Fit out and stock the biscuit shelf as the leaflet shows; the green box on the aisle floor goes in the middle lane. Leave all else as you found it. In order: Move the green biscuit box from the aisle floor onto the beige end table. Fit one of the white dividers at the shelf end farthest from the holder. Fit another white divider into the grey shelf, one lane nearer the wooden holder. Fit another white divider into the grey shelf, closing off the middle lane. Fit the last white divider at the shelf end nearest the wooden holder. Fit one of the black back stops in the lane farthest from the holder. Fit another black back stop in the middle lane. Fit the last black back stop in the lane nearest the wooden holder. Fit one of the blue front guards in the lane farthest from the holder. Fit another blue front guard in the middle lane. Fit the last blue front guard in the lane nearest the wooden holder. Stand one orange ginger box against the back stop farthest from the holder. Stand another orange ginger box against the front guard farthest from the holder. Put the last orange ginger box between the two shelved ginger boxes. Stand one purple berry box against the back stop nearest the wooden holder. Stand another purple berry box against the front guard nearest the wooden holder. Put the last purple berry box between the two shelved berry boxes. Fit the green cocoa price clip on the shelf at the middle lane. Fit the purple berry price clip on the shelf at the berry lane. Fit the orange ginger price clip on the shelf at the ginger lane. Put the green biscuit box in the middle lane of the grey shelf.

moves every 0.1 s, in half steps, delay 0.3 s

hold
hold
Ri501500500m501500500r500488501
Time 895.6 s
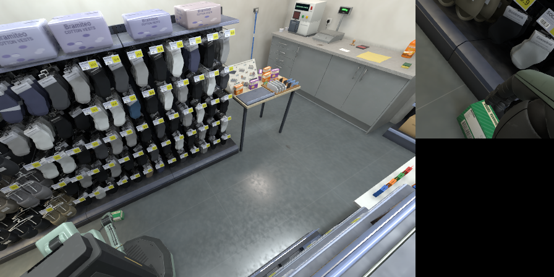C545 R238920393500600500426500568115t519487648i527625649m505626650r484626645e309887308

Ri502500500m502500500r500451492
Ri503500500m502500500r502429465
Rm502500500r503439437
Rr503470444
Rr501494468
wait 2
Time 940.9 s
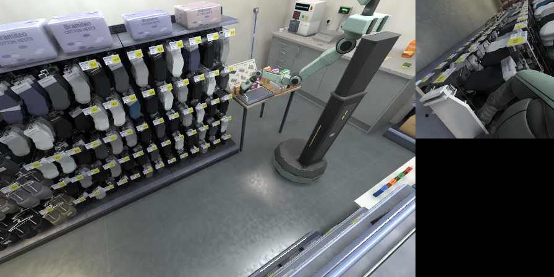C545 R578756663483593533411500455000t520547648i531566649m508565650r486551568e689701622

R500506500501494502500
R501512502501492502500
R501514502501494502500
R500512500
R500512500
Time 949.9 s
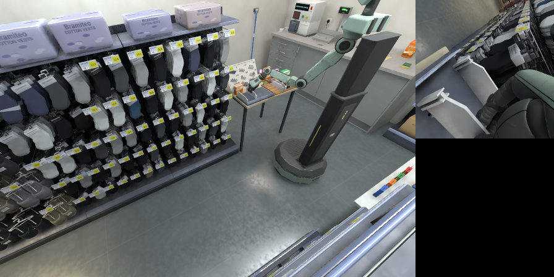C545 R604757677483593533411500454000t519547648i531565650m508566649r486551567e706710623

R500514500
R500510500
R500506500
hold
hold
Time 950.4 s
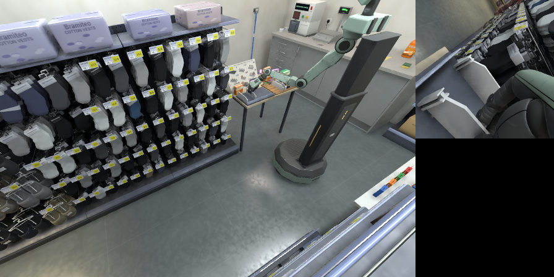C545 R604760677481594530411496455000t519547648i531565650m508566649r486551567e707710624

R502508499t504529487i496484493m499487493
R500518500t507543477i494477489m498480489r500500501
R502532499t507546474i494476488m498479488
R502546499t508546474i494476488r500501500
R502550499t508546473
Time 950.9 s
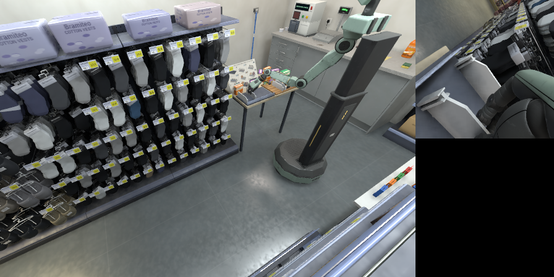C545 R604761677480593530411496455000t519547648i531564650m508565649r486551567e707710624

hold
R500532500
R500514500t506536482i496482491m498484491
R498504501t502513496i499494498m499494498
R498498501t500499500i499500500m501500500
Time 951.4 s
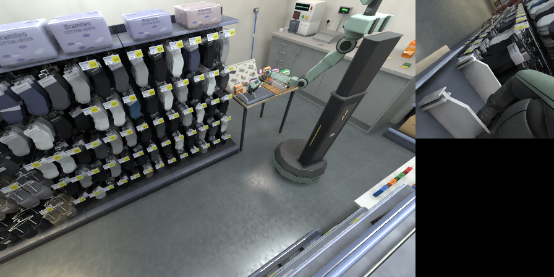C545 R604762677479593530411494455000t518548648i531564650m508565649r486552567e707710624

Ri499501500
Rm501501499
Rt500501499i500501499m501501499
Rt500499499i500503499m501503499
R500498500t500495500i500508500m501507501r500498503
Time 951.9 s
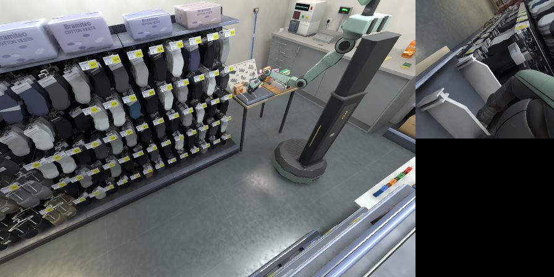C545 R604761677481594530411496455002t519545648i531566650m508567649r486552567e707710624

R500488500t500494500r500497507
R500468500i500505501m500504502r500497508
R507440500t501498500i500501500r500498508
R522412501
R555418502r500500504
R594450504
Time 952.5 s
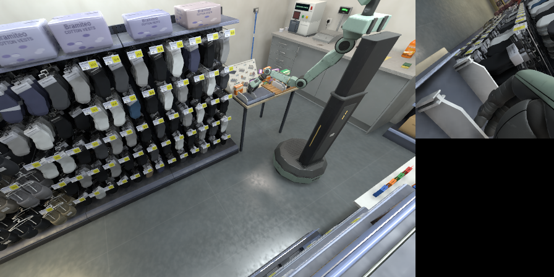C545 R604758677481594529411496455015t519539648i531573650m509574650r486549574e707710624

R620486513501500497500
R629508527
R627518540501498497500
R623522552
R620522563501500497500
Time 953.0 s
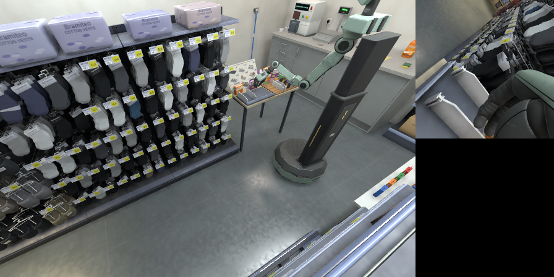C545 R622742678481593530411496455016t519539648i531573650m509574650r486548580e717714621

R617520569502500496500
R615520573
R613520574
R611520575501500497500
R609520574502500496500
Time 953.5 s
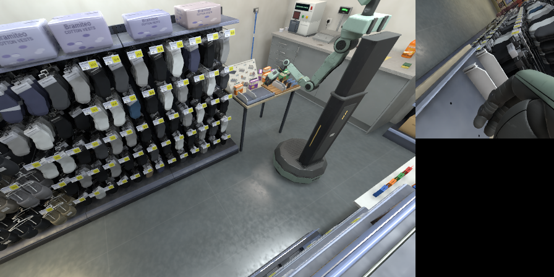C545 R656747693481593531411497454016t519539648i531573650m509574650r486548580e730718621

R592516563
R566512544
R538508524
R515502510
hold
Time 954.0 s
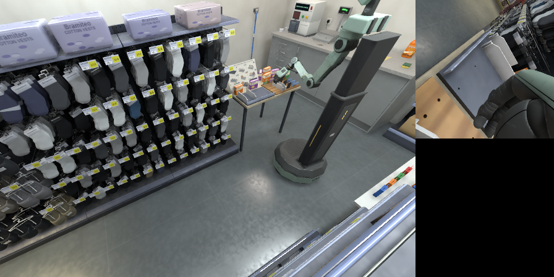C545 R684752712482593532411498454016t519539648i531573650m509574650r486548580e737715630

hold
hold
R500526500502500499500
R500546500503502498500i500499500m500497499
R500542500t500503500i500496500m500494499
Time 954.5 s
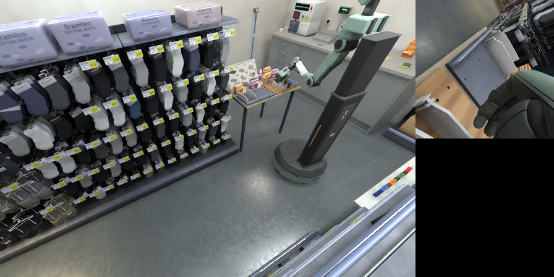C545 R689753715482593532411499454016t519539648i531573650m509574650r486548580e739715632

R500526500t500503501m500494500
Ri500496500m500495500
Rt500503500i500496500m500495500
R500500500t500505500i500496500m500495500
Rt500505500i500495500m500496500
